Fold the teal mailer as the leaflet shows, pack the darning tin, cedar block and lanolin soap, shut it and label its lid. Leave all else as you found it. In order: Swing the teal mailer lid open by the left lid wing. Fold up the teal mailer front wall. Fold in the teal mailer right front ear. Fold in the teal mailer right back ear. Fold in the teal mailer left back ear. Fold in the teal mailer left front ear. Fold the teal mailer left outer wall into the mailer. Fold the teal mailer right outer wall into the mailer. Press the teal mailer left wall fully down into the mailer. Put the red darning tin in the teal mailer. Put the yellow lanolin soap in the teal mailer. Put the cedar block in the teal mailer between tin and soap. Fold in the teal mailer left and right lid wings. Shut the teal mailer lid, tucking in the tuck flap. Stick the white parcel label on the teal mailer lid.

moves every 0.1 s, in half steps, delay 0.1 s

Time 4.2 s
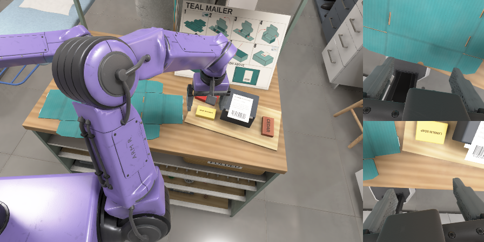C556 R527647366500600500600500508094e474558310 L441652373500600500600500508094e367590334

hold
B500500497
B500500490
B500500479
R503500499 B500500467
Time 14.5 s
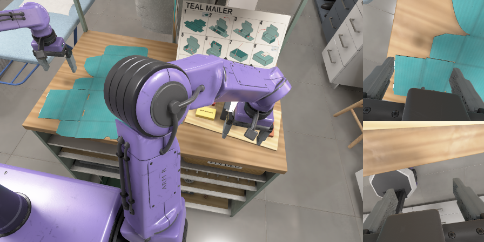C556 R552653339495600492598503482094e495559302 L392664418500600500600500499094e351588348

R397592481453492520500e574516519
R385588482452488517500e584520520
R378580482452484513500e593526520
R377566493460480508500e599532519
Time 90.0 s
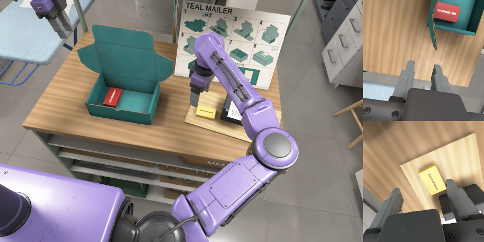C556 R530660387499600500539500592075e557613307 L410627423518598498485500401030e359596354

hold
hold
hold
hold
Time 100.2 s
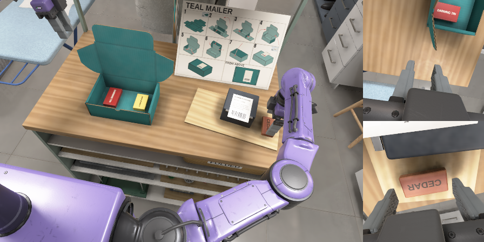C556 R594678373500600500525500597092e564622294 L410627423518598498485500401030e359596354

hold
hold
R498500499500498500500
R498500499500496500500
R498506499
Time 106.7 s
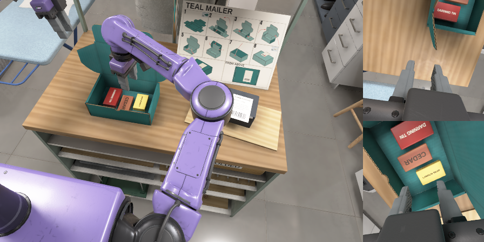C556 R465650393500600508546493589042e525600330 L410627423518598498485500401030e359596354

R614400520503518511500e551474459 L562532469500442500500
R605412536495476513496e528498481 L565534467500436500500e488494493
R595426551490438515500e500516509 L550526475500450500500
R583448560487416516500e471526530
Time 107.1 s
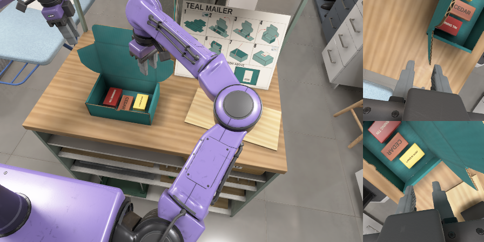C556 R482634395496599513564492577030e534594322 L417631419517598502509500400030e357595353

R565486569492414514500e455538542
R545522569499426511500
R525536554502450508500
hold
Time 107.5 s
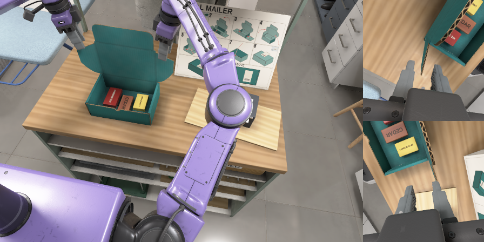C556 R494629405485599503527501596030e529599327 L421633417517598504522501402030e357595353

hold
hold
hold
hold
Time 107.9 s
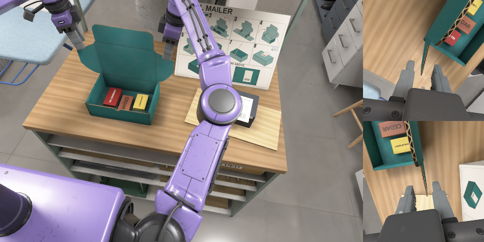C556 R496632409483598503515500599030e526602330 L421633417517598504522500402030e357595353

hold
hold
L501498498
hold
L499498497
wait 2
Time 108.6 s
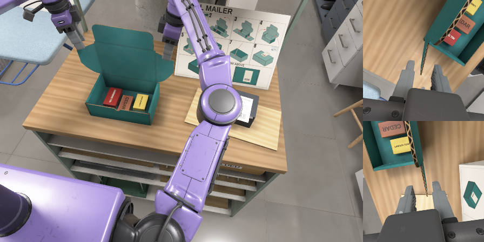C556 R495632409483598503515500599030e527602330 L421632417517598504522500402030e357595353

hold
R496528500500502500497 L506528501500500500497
R488558501 L511558501500500500496
R484586500500504500500 L515586501
R483594502500504500488e522544501 L516594504500500500488
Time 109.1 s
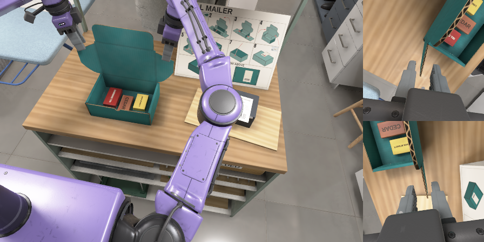C556 R494637409483598503516500599027e528604329 L422637417517598504522500402026e356597354

R488570501e517536502 L512572504
R494542499500502500492 L506542501500500500492
hold
R499510497500506500500
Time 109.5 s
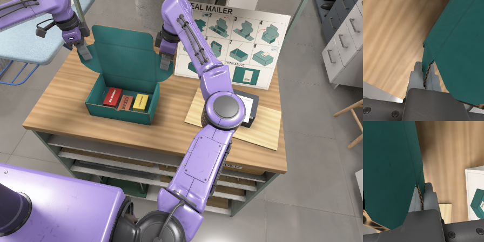C556 R493646409483598503518500598007e530608330 L423646417517598504522500402007e356599355

R496510495498530499500
R493510487498558499497 L502510505499498502500
R490510481500582500506e536482474 L503510499500480500500e492502498
R485510476500594500500e538478471 L506510492500460500500e488496493
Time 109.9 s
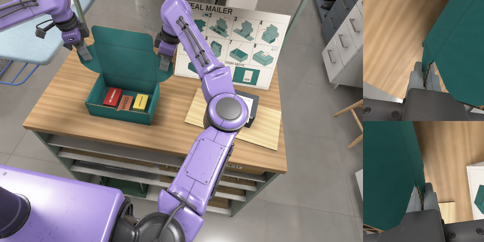C556 R493646408483598506529499596007e532607328 L423646417517598505522501402007e356599355

R481512476502598501500e533476472 L508510484501434498500e482484488
R478512477504600502500e526470473 L513510480504416497500e482472483
R474512477507600504500e518466475 L518512475506406497500e486464479
R473514479510600503500e511464479 L519512474508402493500e492460477
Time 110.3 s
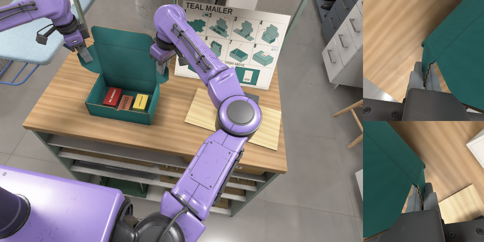C556 R490647404489598516576498565007e538602323 L424647414516598512552502415007e353596353

R470514479513598505500e503462481 L520514475511402492500e500456479
R469516481517598507500e500460484 L522514476513402489500e505454478
R469520481523594508500e500460484 L523518474520404484500e508452477
R470524479534588509500e501462480 L521522473531412480500e505450473
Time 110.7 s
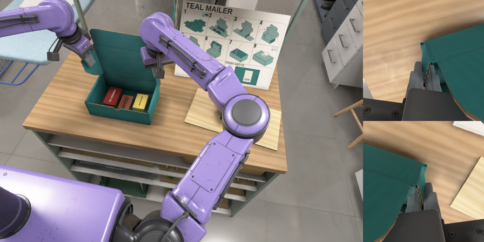C556 R486647401497597526597496525007e539598320 L427647410511597523584504446007e352591350

R476534473551568507500e515470472 L514532469548432478500e492454468
R481546467569544503500e528482465 L506542463566454479500e483462468
R489556462583522497500e535500469 L501554460581476480500e483476477
R491560461586508492515e529516484 L499556459585492482500e493492492
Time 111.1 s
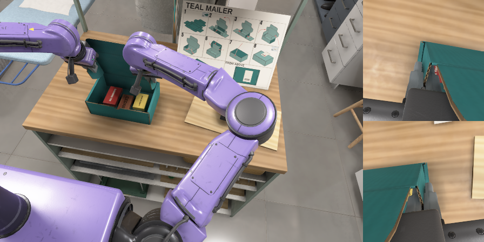C556 R483650397509588547599498485008e541593316 L429651406507588548599501484007e352584345

R494546469566498492500e519518494 L501542469565500485500e502500501
R494524477540494494500 L504524480
R490484463
R488454437505496498500
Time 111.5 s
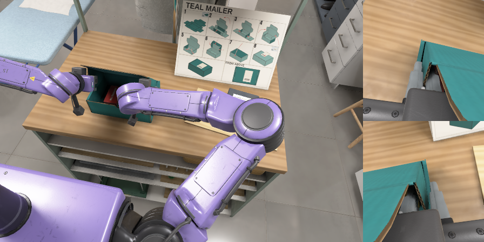C556 R481658392513562577599500483023e545594314 L429658401511562577599498487007e351583345

R489432415
R494426409496500500500
R527432424480500503500e543478423
R557440444465500511500e562504409
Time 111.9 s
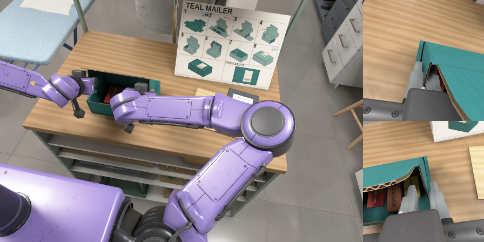C556 R480649380512562578599500484023e548588306 L429658400511562578599498487007e351583345

R567454468453502534500e575534406
R553466481448504559503e572552416
R524476493446510584500
R501480498448514601500
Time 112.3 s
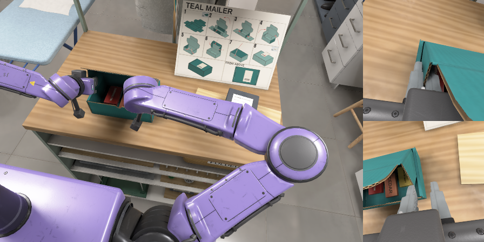C556 R489642374501579561597513482026e559594292 L429658400511562578599498487007e351583344

R486478501449516613500
R480474503451518617504
R481470506450518619500
R482468508450520619500e524568476
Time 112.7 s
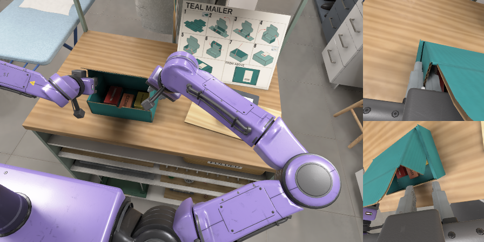C556 R487640374463583543579552467030e563601288 L429658400511562578599498487007e351583344

R484464509450520619500e520572484
R487462511450520619505e517566482
R492460511450520619500e514562482
R495462513453518613500e510556485
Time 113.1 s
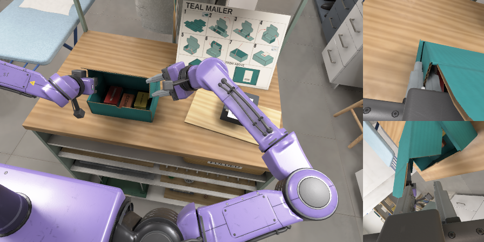C556 R484634375419551529527576441035e567613284 L429658400511562578599498487007e351583344

R498472512464514585500e506544492
R500484509
R500494504490504522500 L499502502
hold
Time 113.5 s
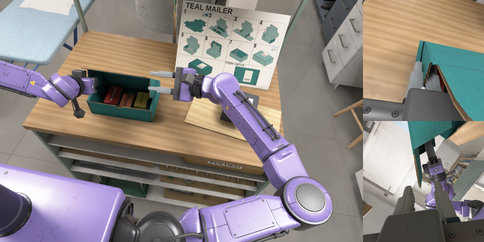C556 R484630376406518529491568427035e568618283 L429658400511562578599498487007e351583344

R498500499
hold
R495500502500500500497 L499502502501500498500
R478504511
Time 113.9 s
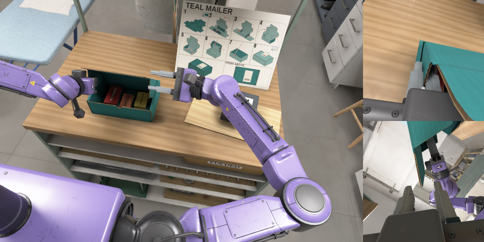C556 R484630376406516529488567427035e568619283 L429658400511562578599498487007e351583344

R456510522500498500500
R438514531
R434516535500498500484
R449512527
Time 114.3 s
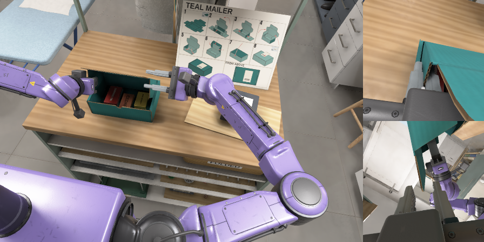C556 R478631379405515528489567427019e566618289 L429658400512562578599498487007e351583344

R471506516500500500485
hold
R495502502 L502500501500500500515
L503500506501502503500
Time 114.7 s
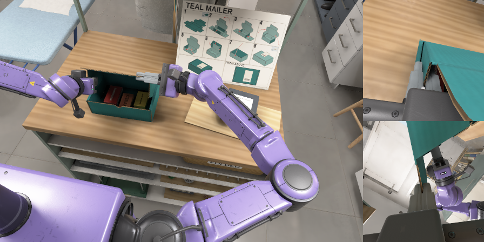C556 R473632382405515528489567427002e565618293 L429658400511561578599498487007e351583344

L502496508502502505500
R498502499 L497478485
L492456451
L487436423
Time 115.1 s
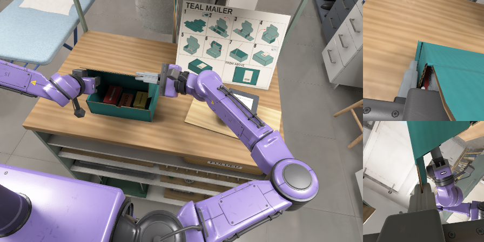C556 R473632382405515528489567427002e565618293 L429657400511561578599500486022e351581343

L478428414497500501500
L453430434483500502500e426480435
R499504497503498499500 L431436463468504508514e400506433
R498512492531500494500 L427436488457518520500e398524441
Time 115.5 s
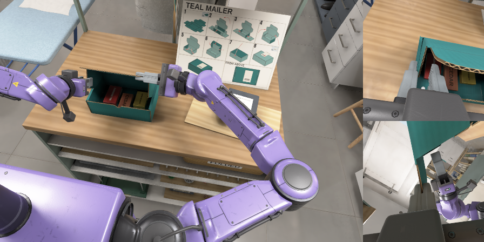C556 R473632382405515528489567427002e565618293 L426648389511562577599500486022e346576336

R497524485562500490500 L437434503453538532520e422530456
R495536479591500487500 L465428506455560546500e459518478
R499546477606500484500 L487420507459578555520e496504500
R498552478611500482500 L502416505461590561500
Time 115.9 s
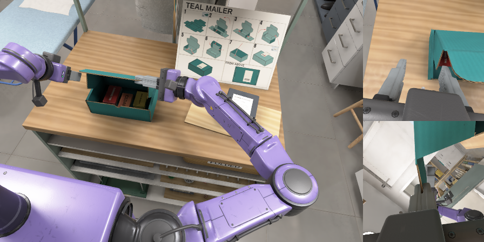C556 R472634380406512531492583444002e566621290 L416638388510579561595509472056e332580329

R495558479612500481500 L512414504464592558500
R498554483614500482500 L508436502473570542500
R499556488613500483500e493568492
R500554496615502484500e487572500
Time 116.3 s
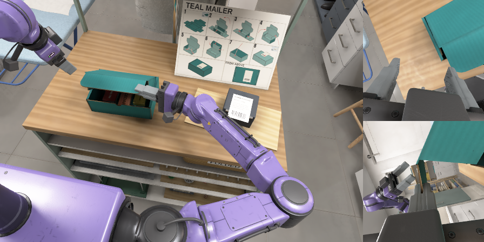C556 R472642377406500534500600498002e566631287 L417626389506591540568526431076e337578331

R499554502615502484500e480576508 L500496500
R500554504615502484500
R502552505606502484511
R501534503569502489500
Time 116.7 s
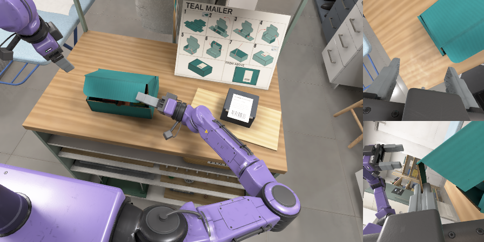C556 R472651377405487530508579561002e563644288 L417624389506593537561526425076e339577332

R503512499523502494512 L506500501502502501500
R517486493474502502500 L541496508499516506500
R536468488440500506500 L583490515498532512500e574488540
R564458482425500510500 L620486521495546518500e609486556
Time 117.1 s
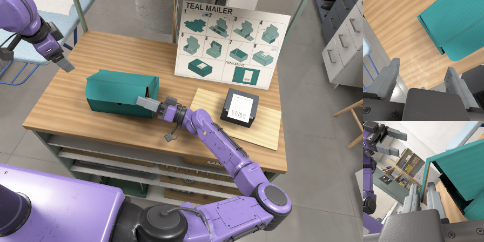C556 R473653376405485528510570571016e564643287 L419624389506593537558527423076e343576334

R586460480423500509500 L641484525496554520500e625492558
R594478498429502501500 L645484525496556520500e635498554
R588504527439500488495 L645484525497558519500e640506548
R570538573446498469500 L643484524495556518500e647516540
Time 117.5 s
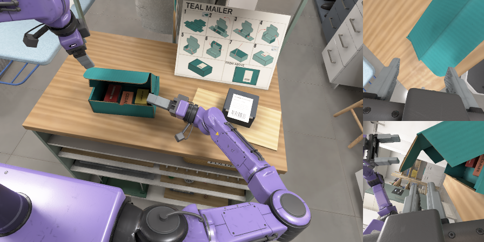C556 R483648374406493533508590542016e567636280 L437621393505594533536529411076e357575340

R553568617449496452500 L644484527495556518500e653524532
R542588647450494441500 L644484527497556519500e661534521
R537596660450496437490 L638486526497554519500
R533592654454496437500 L602490518498542512500
